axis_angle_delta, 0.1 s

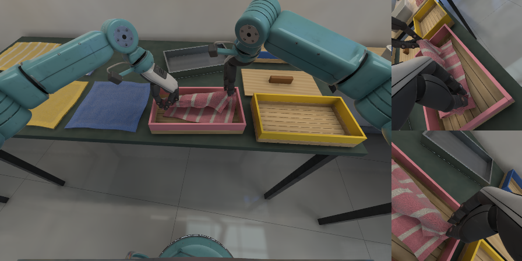R 593 -106 110, -27 0 -96, 96 0 -27, 0, tips 15 39 125, 22 54 126, 5 44 123. L 562 103 75, 0 17 -99, -3 98 17, 0, tips 15 -38 125, 22 -52 126, 4 -54 124. Base. Head 0 55. Camera 184 0 468, 57 0 -82, 0 -100 0

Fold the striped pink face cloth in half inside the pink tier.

right position: -1.4 0.1 0.4; rotation: 0.01 1.00 0.01 1.7; thumb: 0.2 2.1 -0.8; index: -0.2 -1.4 -0.6; middle: 0.0 -0.1 -0.1
left position: -0.2 0.0 0.1; rotation: 0.94 0.27 0.23 0.1; gripper: 0.0; thumb: 0.4 -3.3 -1.6; index: -0.3 2.2 -1.1; middle: 0.0 0.7 -0.4
